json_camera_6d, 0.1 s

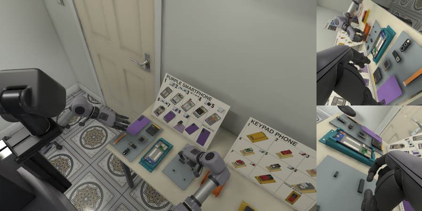R 148 296 1016, -8 60 80, -62 -66 43, 6, tips 15 31 108, 22 62 110, 5 43 74, -11 40 67, -27 37 60. L -228 100 1062, 37 20 91, -83 -38 42, 96, tips 15 12 123, 26 -105 124, 5 -106 125, -16 -106 122, -40 -102 103. Base. Camera 1021, 1 -64 -76
{"right": {"position": [0.148, 0.296, 1.016], "rotation": [-0.785, 0.458, -0.418, -0.615, -0.658, 0.434], "gripper": 0.006, "thumb": [0.015, 0.031, 0.108], "index": [0.022, 0.062, 0.110], "middle": [0.005, 0.043, 0.074], "ring": [-0.011, 0.040, 0.067], "little": [-0.027, 0.037, 0.060]}, "left": {"position": [-0.228, 0.100, 1.062], "rotation": [-0.425, 0.905, -0.026, -0.826, -0.376, 0.419], "gripper": 0.096, "thumb": [0.015, 0.012, 0.123], "index": [0.026, -0.105, 0.124], "middle": [0.005, -0.106, 0.125], "ring": [-0.016, -0.106, 0.122], "little": [-0.040, -0.102, 0.103]}, "base": [0.000, 0.000, 0.000]}

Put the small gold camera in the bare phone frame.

{"right": {"position": [0.177, 0.318, 1.010], "rotation": [-0.790, 0.458, -0.408, -0.611, -0.644, 0.459], "gripper": 0.006, "thumb": [0.015, 0.032, 0.108], "index": [0.022, 0.061, 0.109], "middle": [0.005, 0.043, 0.074], "ring": [-0.011, 0.040, 0.066], "little": [-0.027, 0.037, 0.059]}, "left": {"position": [-0.227, 0.101, 1.062], "rotation": [-0.425, 0.905, -0.026, -0.826, -0.377, 0.418], "gripper": 0.096, "thumb": [0.015, 0.012, 0.123], "index": [0.026, -0.105, 0.124], "middle": [0.005, -0.106, 0.125], "ring": [-0.016, -0.106, 0.122], "little": [-0.040, -0.102, 0.103]}, "base": [0.000, 0.000, 0.000]}
